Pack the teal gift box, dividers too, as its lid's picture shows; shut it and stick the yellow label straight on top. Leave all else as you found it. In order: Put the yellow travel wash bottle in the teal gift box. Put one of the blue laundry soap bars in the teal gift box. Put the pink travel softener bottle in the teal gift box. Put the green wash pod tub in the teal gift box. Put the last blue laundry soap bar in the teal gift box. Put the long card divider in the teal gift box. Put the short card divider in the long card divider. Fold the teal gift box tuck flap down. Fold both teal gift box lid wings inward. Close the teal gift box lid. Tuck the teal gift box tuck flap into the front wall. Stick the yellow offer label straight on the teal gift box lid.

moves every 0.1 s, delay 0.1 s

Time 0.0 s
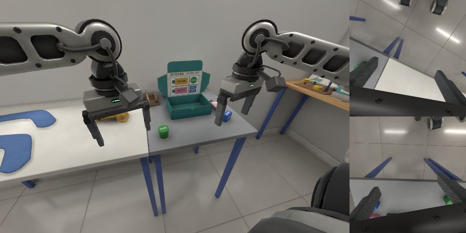C535 R543559333500600500413500450110e606524303 L465559313500600500413500450110e414507262 E471535

hold
R500497500 L500497500
R500491500e500491500 L500491500e500491500
R500483500e500482500 L500483500e500482500
R500477500e500477500 L500476500e500477500
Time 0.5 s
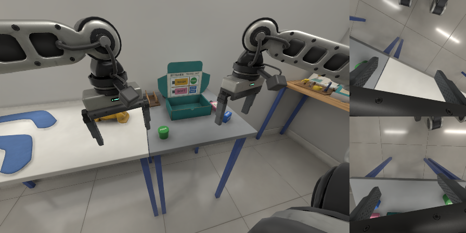C535 R543558333500600500413500450110e606523303 L465559313500600500413500450110e414507262 E471535

R500474500e499476501 L500473500e501476500
R500475500e499477501 L500475500e501477500
R500478500e500479500 L500479500e500479500
R500480500e500480500 L500481500e500480500
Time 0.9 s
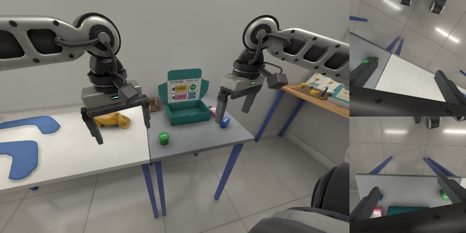C535 R543557333500600500413500450110e605524303 L465557313500600500413500450110e414507262 E471535

R500485500e501482499 L500485500e499482501
R500493500e501488499 L500492500e499488501
hold
hold
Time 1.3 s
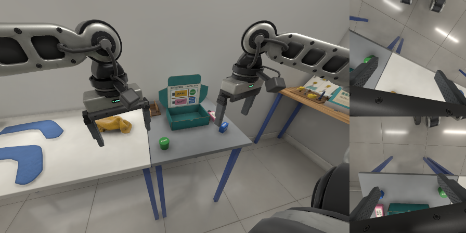C535 R543559333500600500413500450110e606524303 L465560313500600500413500450110e414507262 E471535

R500499500
hold
hold
B500500496
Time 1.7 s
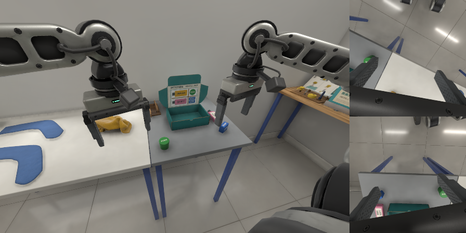C535 R543559333500600500413500450110e606524303 L465559313500600500413500450110e414507262 E471535

B500500488
B500500478
R501500500 L501500500 B500500468
B500500459
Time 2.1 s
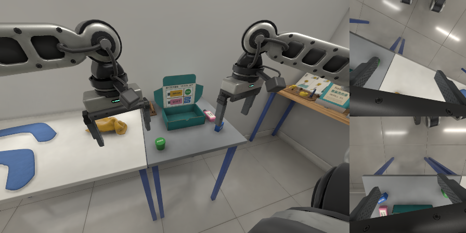C535 R543559333500600500413500450110e605524304 L465559313500600500413500450110e413507261 E471535

L501500500 B500500450
B500500442
R501500499 B500500436
B500500431
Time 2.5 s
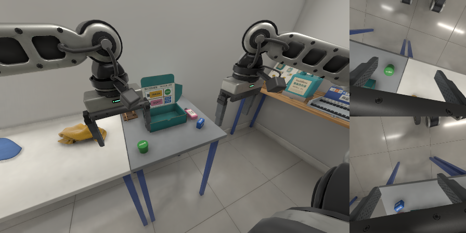C535 R543559333500600500413500450110e606524303 L466559313500600500413500450110e414507262 E471535

B500500426
L501500500 B500500422
B500500420
B500500420
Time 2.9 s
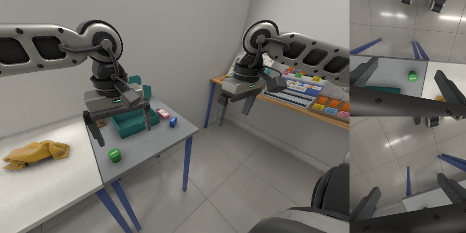C535 R543559333500600500413500450110e603524306 L466560313500600500413500450110e413507260 E471535

B500500421
B500500423
B500500426
B500500431
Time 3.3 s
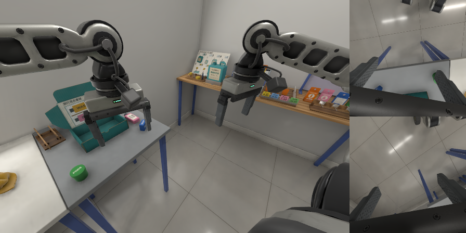C535 R543559333500600500413500450110e603524305 L466560313500600500413500450110e413507260 E471535

B500500436
B500500443
L499499500 B500500451
B500500459
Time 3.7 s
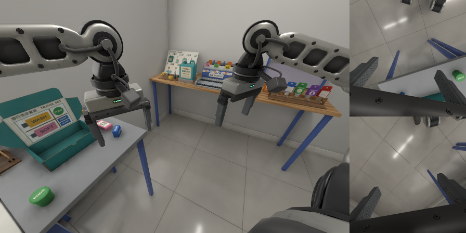C535 R543559333500600500413500450110e604524305 L466559313500600500413500450110e413507261 E471535

L499500500 B500500468
R499500501 B500500478
B500500488
L499500500 B502500496
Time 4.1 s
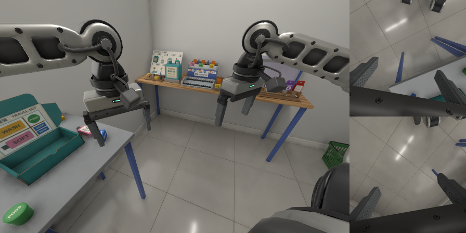C535 R543559333500600500413500450110e605524303 L466559313500600500413500450110e414507262 E471535

R499500500 B510500500
B522500501
B534500500
B545500500
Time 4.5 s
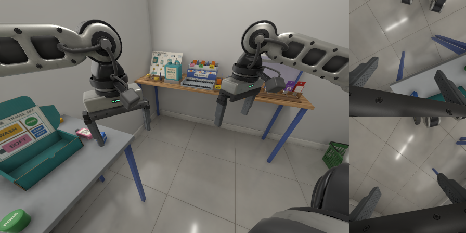C535 R543559333500600500413500450110e606524302 L465559313500600500413500450110e415507261 E471535

B553500500
B559500499
B563500499
B564500500
